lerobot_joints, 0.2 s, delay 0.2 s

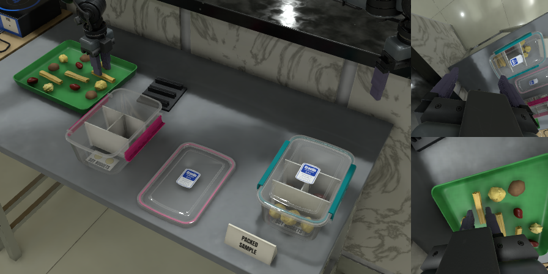R joints -30 16 -87 62 38 -37 27, -204 -88 841, 0 1 -100, 57 -82 -1, 28. L joints 10 5 27 90 1 -101 -28, 446 458 1100, 0 0 -100, 0 -100 0, 94. Torso joints 755. Base. Camera 1132 -232 1778, -68 25 -69, 34 94 1
{"right_j1.pos": -30.2, "right_j2.pos": 16.5, "right_j3.pos": -86.9, "right_j4.pos": 62.2, "right_j5.pos": 37.6, "right_j6.pos": -36.8, "right_j7.pos": 26.9, "right_grip.pos": 30, "left_j1.pos": 9.9, "left_j2.pos": 5.3, "left_j3.pos": 26.6, "left_j4.pos": 89.6, "left_j5.pos": 1.3, "left_j6.pos": -100.8, "left_j7.pos": -28.4, "left_grip.pos": 100, "t1.pos": 755.3, "forward.pos": 0.0, "left.pos": 0.0, "turn_left.pos": 0.0}

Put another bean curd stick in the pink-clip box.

{"right_j1.pos": -29.4, "right_j2.pos": 12.9, "right_j3.pos": -85.3, "right_j4.pos": 54.2, "right_j5.pos": 34.4, "right_j6.pos": -33.0, "right_j7.pos": 29.7, "right_grip.pos": 25, "left_j1.pos": 9.9, "left_j2.pos": 5.3, "left_j3.pos": 26.6, "left_j4.pos": 89.6, "left_j5.pos": 1.3, "left_j6.pos": -100.8, "left_j7.pos": -28.4, "left_grip.pos": 100, "t1.pos": 755.3, "forward.pos": -0.1, "left.pos": 0.2, "turn_left.pos": 0.0}
